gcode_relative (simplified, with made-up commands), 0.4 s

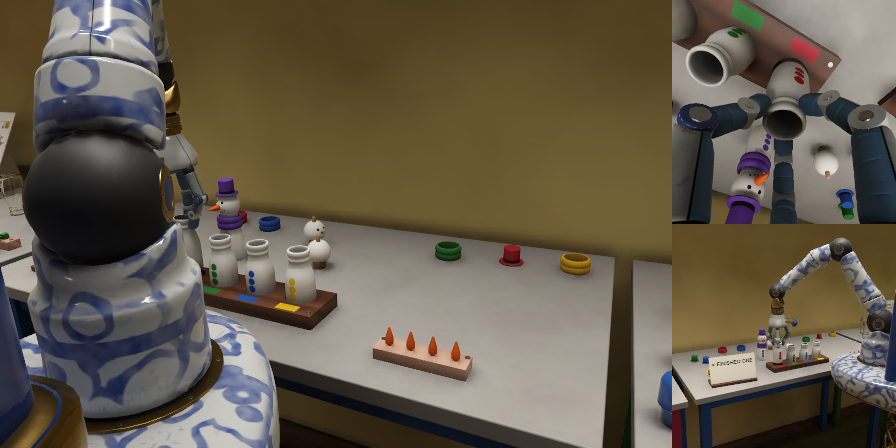R 493 125 125, 0 -8 -100, 40 91 -7, 28, tips 0 -21 146, 19 12 146, -21 11 146. Base. Camera -333 -240 392, 94 12 -31, 11 -99 -4

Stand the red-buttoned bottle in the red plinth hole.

G91 G1 X0.2 Y-0.8 Z-15.4 A0.0 B0.0 C0.2 S13.5
M100 (middle) 0.6 1.5 0.0
